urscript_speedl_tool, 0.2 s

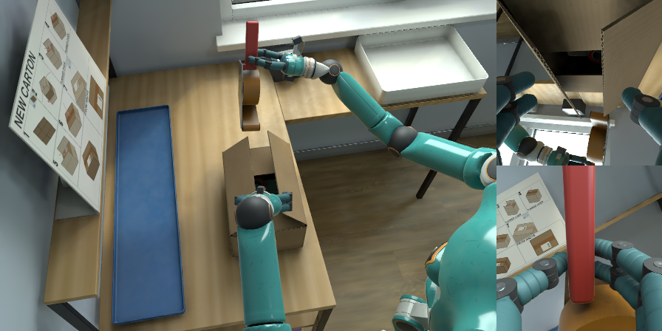R -5 795 945, -97 -23 0, -10 43 90, 16, tips 0 -16 144, 12 17 146, -12 17 145. L 26 903 548, 12 77 62, -99 8 10, 79, tips 0 49 146, 12 -48 146, -12 -48 147. Base. Camera 1144, -2 81 58, 100 2 0

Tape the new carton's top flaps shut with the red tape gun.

speedl(in_tool([-0.070, 0.107, -0.017, -0.09, -0.14, 0.36]), a=5) # right
rq_move(254) # right
set_thumb([0.000, 0.000, 0.000]) # right
set_index([0.000, 0.000, 0.000]) # right
set_middle([0.000, 0.000, 0.000]) # right
speedl(in_tool([0.072, 0.007, 0.110, -0.01, -0.02, 0.01]), a=5) # left
rq_move(94) # left
set_thumb([0.000, 0.000, 0.000]) # left
set_index([0.000, 0.000, 0.000]) # left
set_middle([0.000, 0.000, 0.000]) # left
set_base([0.000, 0.000, 0.00])
